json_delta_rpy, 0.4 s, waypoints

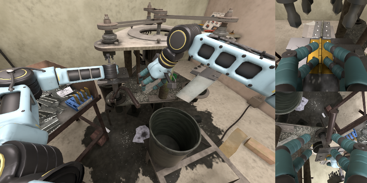R 473 179 298, 9 44 -89, -78 58 21, 39, tips 19 -28 131, 19 28 131, -19 28 131, -19 -28 131. L 607 505 217, 67 60 -44, 67 -75 0, 8, tips 18 12 131, 19 -12 131, -19 -13 131, -19 13 131. Base. Head 29 40. Camera 128 43 571, 67 36 -65, 48 -88 0

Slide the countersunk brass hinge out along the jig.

{"right": {"position": {"x": 0.1, "y": 0.0, "z": -0.2}, "grip": 0.36, "thumb": {"thumb_x": 0.0, "thumb_y": 0.0, "thumb_z": 0.1}, "index": {"index_x": 0.0, "index_y": 0.5, "index_z": 0.2}, "middle": {"middle_x": 0.0, "middle_y": 0.5, "middle_z": 0.2}, "ring": {"ring_x": 0.0, "ring_y": -0.5, "ring_z": 0.2}}, "left": {"position": {"x": 4.2, "y": 4.3, "z": -2.8}, "rotation": {"roll": 0.2, "pitch": -0.4, "yaw": 0.0}, "thumb": {"thumb_x": 0.0, "thumb_y": 0.6, "thumb_z": -0.1}, "index": {"index_x": 0.0, "index_y": -0.5, "index_z": 0.0}, "middle": {"middle_x": 0.0, "middle_y": 0.3, "middle_z": -0.2}, "ring": {"ring_x": 0.0, "ring_y": -0.6, "ring_z": 0.0}}, "base": {"forward": -0.1, "left": -0.1, "turn_left": 0.0}, "head": {"pan": 0.0, "tilt": 0.1}}
